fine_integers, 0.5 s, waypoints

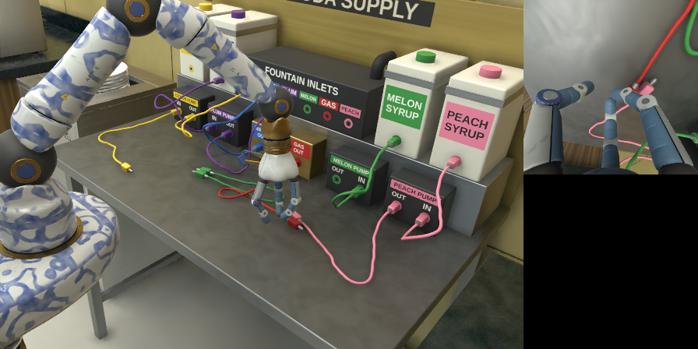R 476 -276 52, -4 -16 -99, 95 -30 1, 21, tips 0 -36 146, 9 5 147, -8 5 147. Base. Camera -230 -817 648, 66 57 -49, 67 -74 4
47558,-27623,5151,24403,17925,-1920,2086,0,-3595,14645,855,487,14677,-825,470,14702,0,0,0

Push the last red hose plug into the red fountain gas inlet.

52345,-30254,4623,23940,18581,-1309,2104,0,-3629,14613,913,469,14666,-811,465,14694,10,4,2
